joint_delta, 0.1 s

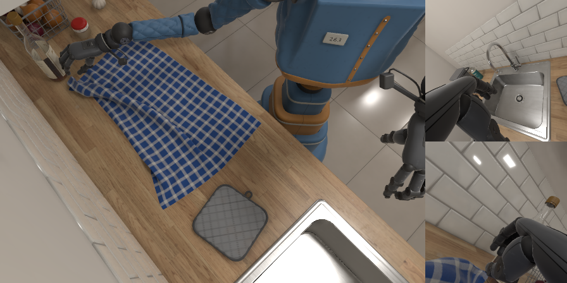R joints -16 33 71 78 28 -27 0, 175 -904 85, 25 -56 -79, 32 -72 62, 22, tips 17 27 123, 25 66 125, 6 66 125, -14 66 121. L joints 93 -3 -51 73 40 -109 54, 566 -28 385, 0 0 -100, -100 0 0, 96, tips 17 13 122, 29 -106 123, 6 -107 125, -18 -107 121. Torso joints 448. Camera 784 -379 990, -38 -2 -92, -6 100 0

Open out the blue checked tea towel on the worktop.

R511507510511495456492498t500501500i500499500m500499500r500500500 L499500500501500500500500
